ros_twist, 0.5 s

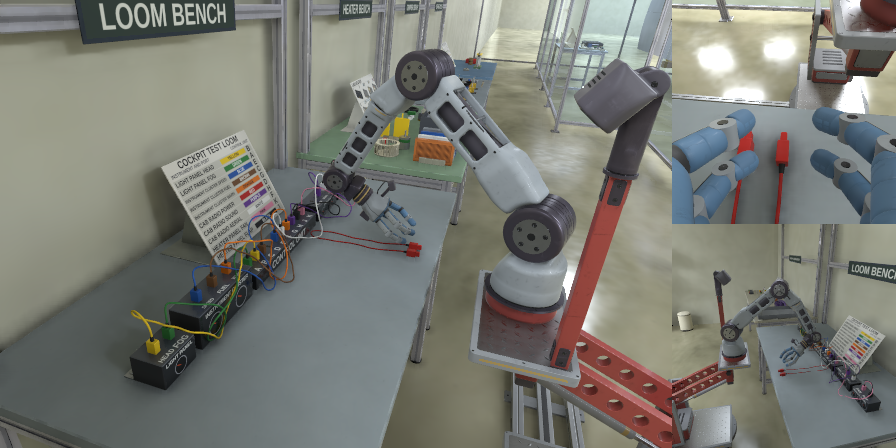R 594 -194 81, -81 -10 -57, -12 99 0, 42, tips 18 -29 146, 18 29 146, -18 29 146, -18 -29 146. Base. Camera 421 1015 679, 27 -86 -44, -94 -33 4

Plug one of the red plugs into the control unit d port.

twist: {linear: {x: 0.001, y: -0.003, z: -0.017}, angular: {x: 0.01, y: 0.01, z: -0.04}}
gripper: {position: 0.041}
thumb: {thumb_x: 0.000, thumb_y: 0.002, thumb_z: 0.000}
index: {index_x: 0.000, index_y: -0.002, index_z: 0.000}
middle: {middle_x: 0.000, middle_y: -0.002, middle_z: 0.000}
ring: {ring_x: 0.000, ring_y: 0.002, ring_z: 0.000}
cmd_vel: {linear: {x: 0.000, y: 0.000}, angular: {z: 0.000}}
